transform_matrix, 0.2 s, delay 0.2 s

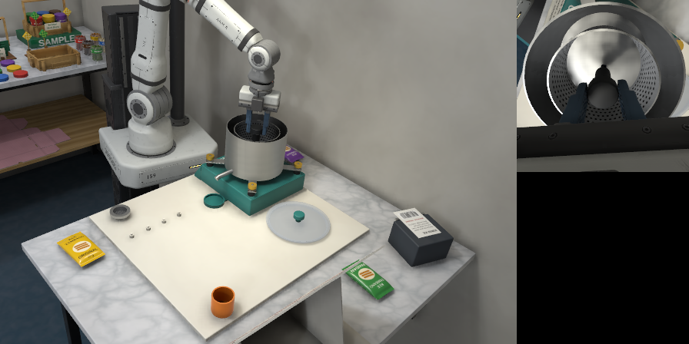R 382 210 212, 0 0 -100, 66 75 0, 36. Base. Camera 1429 -464 872, -70 46 -55, 50 86 9
matrix: -0.755 0.656 -0.005 0.382 0.656 0.755 0.001 0.210 0.004 -0.003 -1.000 0.212; gripper: 0.036
base: 0.000 0.000 0.000

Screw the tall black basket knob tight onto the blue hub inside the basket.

matrix: -0.755 0.656 -0.004 0.382 0.656 0.755 0.001 0.210 0.004 -0.002 -1.000 0.203; gripper: 0.030
